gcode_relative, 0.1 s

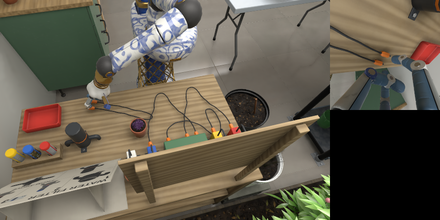R 388 -386 62, -12 -43 -89, -23 -87 45, 37, tips 0 29 102, 22 12 147, -22 13 147. Base. Camera 955 -206 818, -51 13 -85, 25 97 0

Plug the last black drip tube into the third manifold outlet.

G91 G1 X-0.9 Y-0.8 Z-4.3 A-0.3 B0.0 C-0.8 S36.2
